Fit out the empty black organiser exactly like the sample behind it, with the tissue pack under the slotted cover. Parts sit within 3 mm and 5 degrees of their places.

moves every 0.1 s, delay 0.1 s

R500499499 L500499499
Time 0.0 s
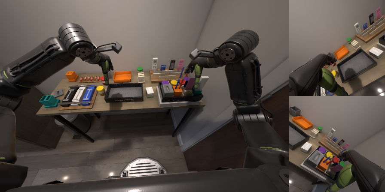C550 R560580344500600500494500600096t515488623i521606624m504606625r487607622l472604602e603588290 L458578347500600499505499400096t515512623i521394624m504394625r487393622l472396602e394555291 E496550

R500496499 L500496499
R500489499e500491501 L500489499e500491500
R499481499e499483501 L499481499e500483500
R499475499e499478501 L499476499e500479500
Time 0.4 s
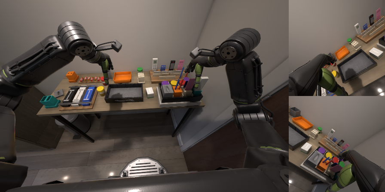C550 R560579344500600500494500600096t515488623i521606624m504606625r487607622l472604602e603588291 L458576347500600499505499400096t515512623i521394624m504394625r487393622l472396602e394556291 E496550

R499474499e499476502 L499475499e501477501
R500478498e500479500 L500478498e501479500
R500483498e501482498 L500482498e500482500
R500490499e501488496 L500489499e499487499
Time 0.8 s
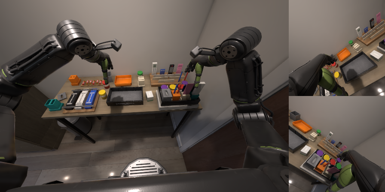C550 R560578344500600500494500600096t515488623i521606624m504606625r487607622l472604602e603588291 L458576347500600499505499400096t515512623i521394624m504394625r487393622l472396602e394556291 E496550

L500497499
hold
R500499498
hold
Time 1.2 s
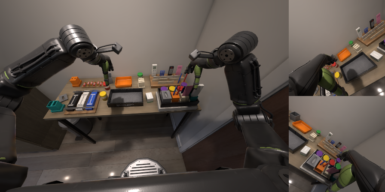C550 R560580344500600500494500600096t515488623i521606624m504606625r487607622l472604602e603588290 L458578347500600499505499400096t515512623i521394624m504394625r487393622l472396602e394556291 E496550

hold
B503502500
B510506500
B519513500
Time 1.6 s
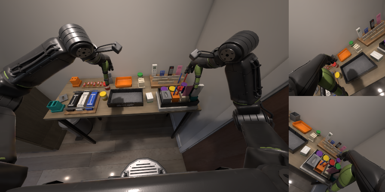C549 R560580344499600500494500600096t515488623i521606624m504606625r487607622l472604602e603588290 L458578347500600499505499400096t515512623i521394624m504394625r487393622l472396602e393556291 E496550

B529519499
B538524499
B544528499
B548531499
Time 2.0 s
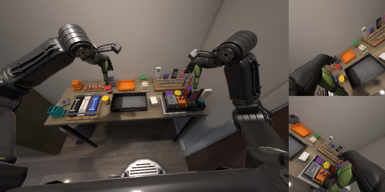C549 R559580345499600500494500600096t515488623i521606624m504606625r487607622l472604602e602588292 L457578348500600499505499400096t515512623i521394624m504394625r487393622l472396602e393556292 E496550

B551532499
B552533499
B550533499
B547531499
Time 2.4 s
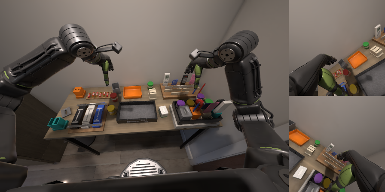C550 R560580344500600500494500600096t515488623i521606624m504606625r487607622l472604602e605588287 L458578347500600499505499400096t515512623i521394624m504394625r487393622l472396602e396556288 E496550

B542527500
B535523500
B527517500
B518511499
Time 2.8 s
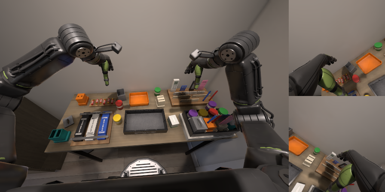C550 R560580343500600500494500600096t515488623i521606624m504606625r487607622l472604602e605588287 L458578346500600499505499400096t515512623i521394624m504394625r487393622l472396602e396555288 E496550

B509506499
hold
hold
hold
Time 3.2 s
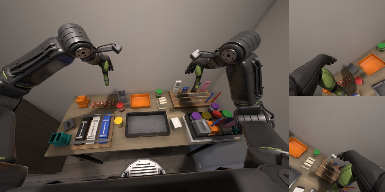C550 R560580343500600500494500600096t515488623i521606624m504606625r487607622l472604602e604588289 L458578346500600499505499400096t515512623i521394624m504394625r487393622l472396602e394555290 E496550

hold
hold
hold
hold
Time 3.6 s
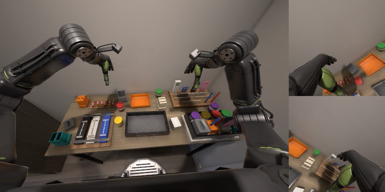C550 R560580344500600500494500600096t515488623i521606624m504606625r487607622l472604602e603588290 L458578347500600499505499400096t515512623i521394624m504394625r487393622l472396602e394556291 E496550

hold
hold
hold
E500507
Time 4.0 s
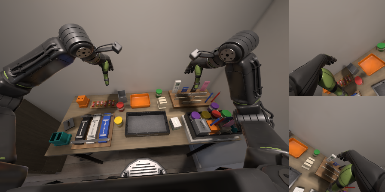C550 R560580344500600500494500600096t515488623i521606624m504606625r487607622l472604602e603588290 L458578347500600499505499400096t515512623i521394624m504394625r487393622l472396602e394556291 E496550

E501520
E501528
E501522
hold
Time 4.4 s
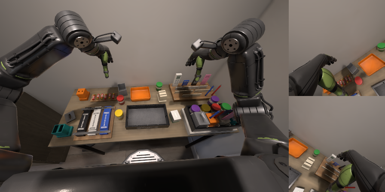C554 R560578345500600500494500600096t515488623i521606624m504606625r487607622l472604602e603586291 L458576348500600499505499400096t515512623i521394624m504394625r487393622l472396602e394554292 E496554

hold
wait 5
Rr500499500
Ri501500500m501500500r500480501l501492504
Ri502500500m502500500r501448487l503463506
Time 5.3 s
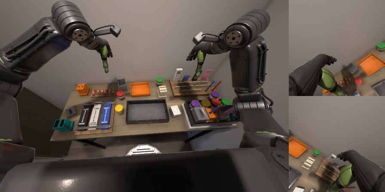C556 R560578345500600500494500600096t515488623i521606624m504606625r487606622l472604602e603586291 L459576349500600499505499400096t515512623i521394624m504394625r487393622l472396602e394553293 E497556

Rr502437457l507439486
Ri502500500r502457447l506446460
Rr502485460l505472455
Rr501499486l501496473
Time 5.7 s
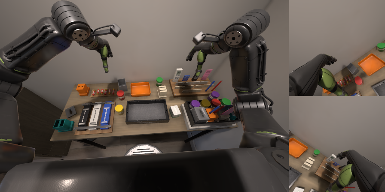C556 R560578345500600500494500600096t515488623i523605624m506606625r489540576l479539580e603586291 L459576349500600499505499400096t515512623i521394624m504394625r487393622l472396602e394553293 E497556

Rr500500498l500500491
Rr500500498
Rr500501497l500500498 Lr500502500
Rr500500498 Li501500500m501500500r500520501l501508504
Rr500500498l500500498 Li502500500r501552487l503537506
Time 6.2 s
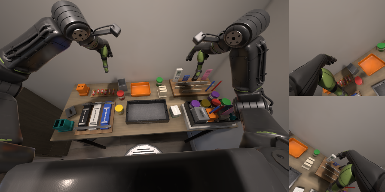C556 R560578345500600500494500600096t515488623i524605624m506606625r490540568l479538563e603586291 L459576349500600499505499400096t515512623i521394624m504394625r487394622l472396602e394553293 E497556

Rr500500499l500500498 Li502500500m502500500r502563458l507561486
Lr502543447l506555457
Lr502515460l504527453
Lr501501486l501504471
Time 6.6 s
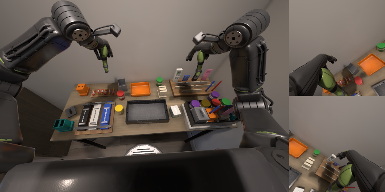C556 R560578345500600500494500600096t515488623i524605624m506606625r490540566l478539560e603586291 L459576349500600499505499400096t515512623i523394624m506394625r489459584l478457590e394553293 E497556

Lr500500498l500499493
Lr500500497l501499497
Re512489496 Lr500500498l500500498
R499499499e522477492 Lr500500498
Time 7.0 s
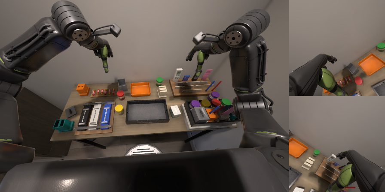C556 R560578345500600500494500600096t515488623i524605624m506606625r490540566l478539560e603586291 L458576349500600499505499400096t515512623i523394624m506394625r490460569l479461561e394553293 E497556

R500498499e525472490 Lr500500499
Re522472490
Re519472490
Re517473490
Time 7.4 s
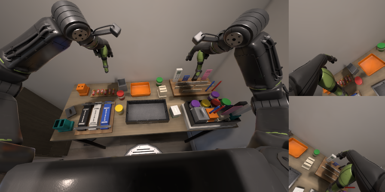C556 R560578345500600500494500600096t515488623i524605624m506606625r490540566l478539560e613575287 L459576349500600499505499400096t515512623i523394624m506394625r490460567l479461560e394553293 E497556

R499499499e514473491
Re511474492
Re510476492
R499499498500499500500e508477493
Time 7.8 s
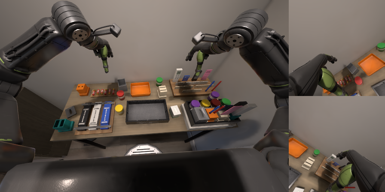C556 R560578345500600500495500600096t515488623i524605624m506606625r490540566l478539560e620563283 L458576349500600499505499400096t515512623i523394624m506394625r490460567l479461559e394554293 E497556

Re507478493
Re505479494
Re504480494 Le499498500
Re502480495
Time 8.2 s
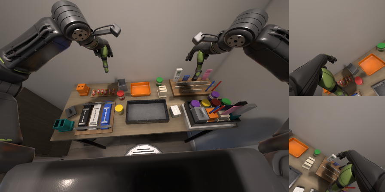C556 R560578345500600500494500600096t515488623i524605624m506606625r490540566l478539560e623553279 L459576349500600499505499400096t515512623i523394624m506394625r490460567l479461559e394554293 E497556

Re502482495
Re502482495
R499499499e500480496
R499500499e500483496
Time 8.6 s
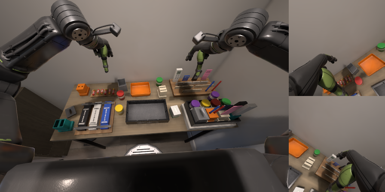C556 R560578345500600500494500600096t515488623i524605624m506606625r490540566l478539560e624544277 L459575349500600499505499400096t515512623i523394624m506394625r490460567l479461559e394553293 E497556

Re500491498
hold
hold
hold
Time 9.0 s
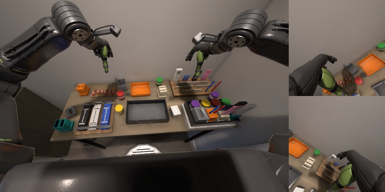C556 R560578345500600500494500600096t515488623i524605624m506606625r490540566l478539560e624540276 L458576349500600499505499400096t515512623i523394624m506394625r490460567l479461559e394553293 E497556

hold
R502499501t500508501i500489501m500492500
R505500504t500512501i500485501m500488500
R507500506501500500500t500513501i500487500m500488500
R507501506t500512500i500489500m500488500
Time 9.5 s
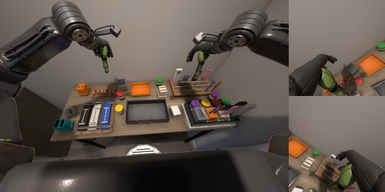C556 R562578347500600500494500600083t515497624i524593626m506597625r490540566l478539560e624540275 L458576349500600499505499400096t515512623i523394624m506394625r490460567l479461559e394553293 E497556

R510506508501500500500t500513500i500488500m500488500
R512512511t500513500i500488500m500488500
R514515512501500500500t500512500i500488500m500488500
R514515513502500500500t500511500i500488500m500488500
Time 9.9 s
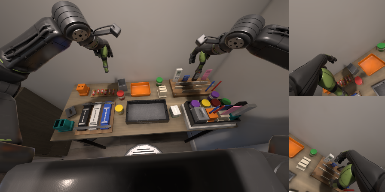C556 R567582351500600501494499600054t515512624i524579625m506583625r490540566l478539560e625542274 L458576349500600499505499400096t515512623i523394624m506394625r490460567l479461559e394553293 E497556

R514515513502500500500t500510500i500488500m501488500
R513515512t500509500i500488500m501488500
R513515512502500500500t500510500i500494500m500488500
R513515513t500510500i500495500m500494500
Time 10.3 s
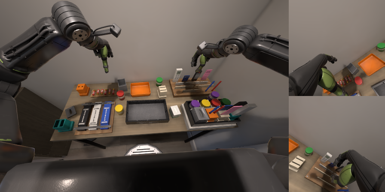C556 R573590358500600503494497600027t515524624i524564626m507568626r490540566l478539560e626545273 L458576349500600499505499400096t515512623i523394624m506394625r490460567l479461559e394553293 E497556

R514515513502500500500t500504500i500498500m500496500
R514515513t500501500i500499500
R514514513502500500500t500504499i499497499m500496499r500500499l501500499
R513514513t500501500i500499500m500499500r500500501l501500500e499501502
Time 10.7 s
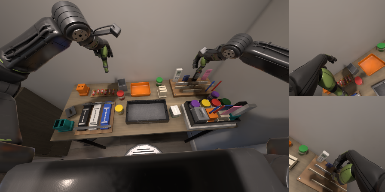C556 R579596363500600505494495600017t515530625i524561626m507562626r490540566l478539560e626547273 L458576349500600499505499400096t515512623i523394624m506394625r490460567l479461559e394553293 E497556

R513515512t500502500i500501500r500500501
R513515513502500500500i500501500r500500501
R514516513i500501500
R513515512502500500500
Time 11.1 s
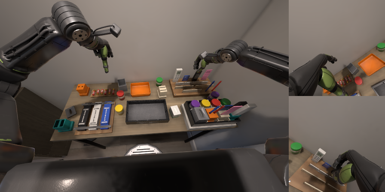C556 R586603369500600507493493600014t515532624i524561625m507561625r490540566l479539560e625549275 L458576349500600499505499400096t515512623i523394624m506394625r490460567l479461559e394553293 E497556

R511516510
R509518508
R508519507501500500500
R507518506
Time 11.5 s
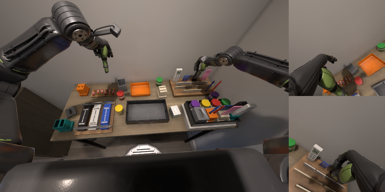C556 R592612375500600509493491599014t515533624i524561625m507561626r490540566l479539560e624551277 L458576349500600499505499400096t515512623i523394624m506394625r490460567l479461559e393553293 E497556

R504515504
R500512501
R499510499501500500500
R500509499
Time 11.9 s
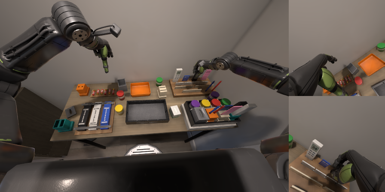C556 R593620377499600509493491599014t515533624i524561625m507561626r490540566l479539560e623554279 L458576349500600499505499400096t515512623i523394624m506394625r490460567l479461559e393553292 E497556

R500505499
hold
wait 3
R499498498
R498497498 L498499498
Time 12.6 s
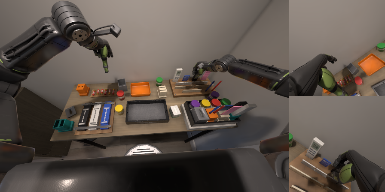C556 R593622377499600510493490599014t515533624i524561625m507561626r490540566l479539560e623555279 L458576349500600499505499400096t515512623i523394624m506394625r490460567l479461559e393553292 E497556

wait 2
L499499498
hold
R501502499
R504513501498500500500
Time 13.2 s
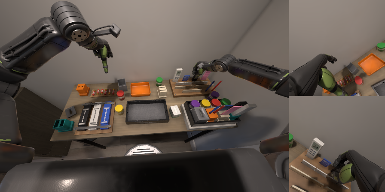C556 R593621377499600510493490599014t515533624i524561625m507561626r490540566l479539560e623555279 L458576348500600499505499400096t515512623i523394624m506394625r490460567l479461559e393553292 E497556

R506522501e494504509
R503525501499501500500
R500525499
R499525498500500500500
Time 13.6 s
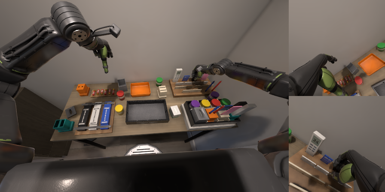C556 R595630378499600508494492600014t515533624i524561625m507561626r490540566l479539560e621557282 L458576348500600499505499400096t515512623i523394624m506394625r490460567l479461559e393553292 E497556

R499523499
R499521499
R499516499
R499507499
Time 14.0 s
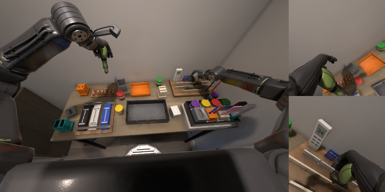C556 R595641377499600507494493600014t515533624i524561625m507561626r490540566l479539560e619562284 L458576348500600499505499400096t515512623i523394624m506394625r490460567l479461559e393553292 E497556

R499501499
hold
hold
Rt500505500i500495500m500494500
hold
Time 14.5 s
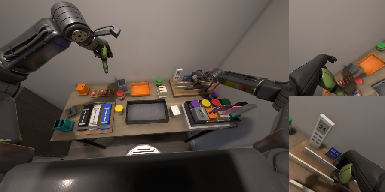C556 R595644378499600508494492600014t515533624i524561625m507561626r490540566l479539560e618563284 L458576348500600499505499400096t515512623i523394624m506394625r490460567l479461559e393553292 E497556

Rt500505500i500495500m500494500
Rt500505500i500495500m500494500
Rt500504500i500495500
Rt500501500m500498499
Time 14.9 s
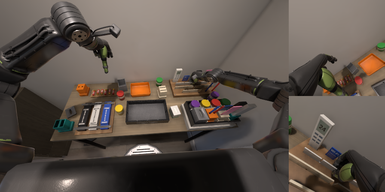C556 R595644378499600508494492600002t515538625i524555626m507554626r490540566l479539560e618563284 L458576348500600499505499400096t515512623i523394624m506394625r490460567l479461559e393553292 E497556

Rt501508497i499497498m499496497r500500499l500500499
Rt502517493i498495497m499493495r500500497l500500498
Rt502523490i498492496m499490494l501500497
Rt502521491r500500497
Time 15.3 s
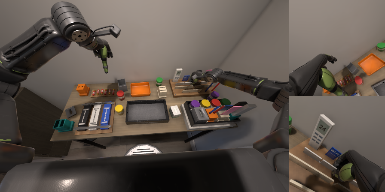C556 R595644377499600508494492600000t515539624i523554625m507554625r490540565l479539559e618563284 L458576348500600499505499400096t515512623i523394624m506394625r490460567l479461559e393553292 E497556

R499494499i498490496m499489495r500500497l501500497
R499486499r500500497
R499478499r500500497l500500497
R499474498
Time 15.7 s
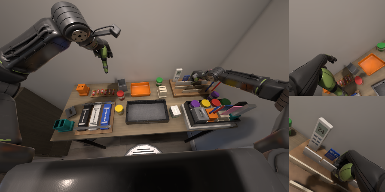C556 R595640378499600508494492600000t515540624i524554625m508553626r490540561l480539555e619562284 L458576348500600499505499400096t515512623i523394624m506394625r490460567l479461559e393553292 E497556

R496470496m498489494r500500497l500500498e505487496
R489465492e506486493
R479466485e507489490
R466476477i498491496r499501498l500501499e505492493
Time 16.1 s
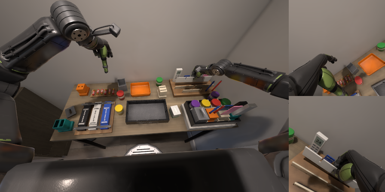C556 R592627375499600508494492599000t515540624i524554625m508553625r491540558l479539553e622557280 L458576348500600499505499400096t515512623i523394624m506394625r490460567l479461559e393553292 E497556

R458488470
R455493468
R454495468500501500500r500502499l500501499
R454497468
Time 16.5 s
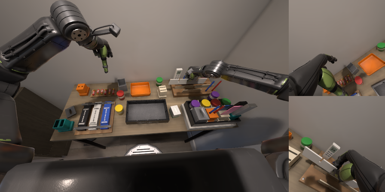C556 R576622365499600508494492600000t515540624i524553625m507553625r490540557l479540552e624555277 L458575348500600499505499400096t515512623i523394624m506394625r490460567l479461559e393553292 E497556

R454497469
R454497468e489503516
R455498468r500501499l500501499e486501520
R455498468
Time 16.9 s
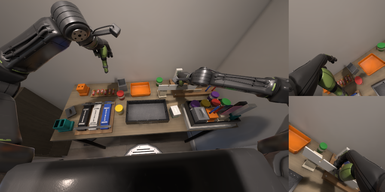C556 R554621349499600508495492600000t515540624i524553625m507553625r490542556l478541551e621557282 L458576348500600499505499400096t515512623i523394624m506394625r490460567l479461559e393553292 E497556

R455497469500500500500
R454496468
R455497468e468508531
R455498468e460507533
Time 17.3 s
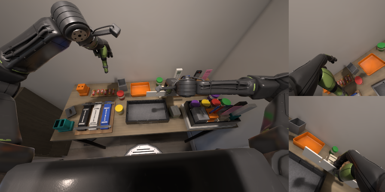C556 R533620336499600508495492600000t516540624i524553625m507553625r490543555l478542550e612560293 L458576348500600499505499400096t515512623i523394624m506394625r490460567l479461559e393553292 E497556

R456498469
R455497468
R457500469
R463509473500501500500e451518518
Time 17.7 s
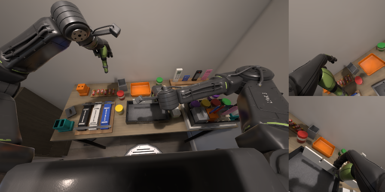C556 R514620322500600508495492600000t516540624i524553625m507553625r490543555l478542550e593564306 L458576348500600499505499400096t515512623i523394624m506394625r490460567l479461559e394553292 E497556

R473516481e463517510
R486520489e481514503
R497518496
R502509499
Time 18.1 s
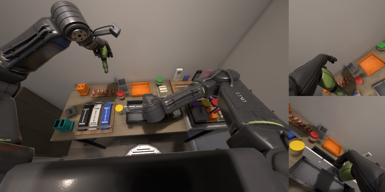C556 R504627315500600508495492600000t516540624i524553625m507553625r490543555l478542550e577572312 L458576348500600499505499400096t515512623i523394624m506394625r490460567l479461559e394553292 E497556

hold
R501499499
hold
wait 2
R502500499
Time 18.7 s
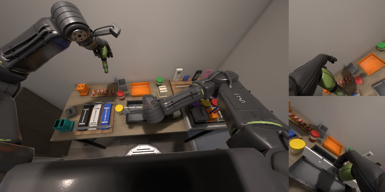C556 R504629315500600508495492600000t516540624i524553625m507553625r490543555l478542550e577573311 L458576348500600499505499400096t515512623i523394624m506394625r490460567l479461559e394553292 E497556

hold
hold
hold
R502504501
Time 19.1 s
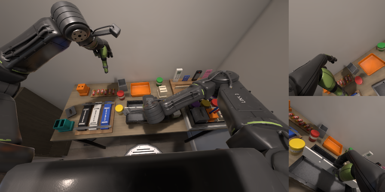C556 R504629315500600508495492600000t516540624i524553625m507553625r490543555l478542550e577573311 L458576348500600499505499400096t515512623i523394624m506394625r490460567l479461559e394553292 E497556

R503508502499500500500
R503506501
R501503500
R500502499
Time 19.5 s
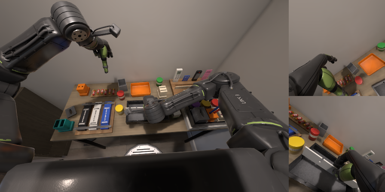C556 R505632316500600507495493600000t516540624i524553625m507553625r490543555l478542550e579574310 L458576348500600499505499400096t515512623i523394624m506394625r490460567l479461559e394553292 E497556

R500503499
R501502499t503520492i498492497m498488494
R502501499
R501502499500500498500
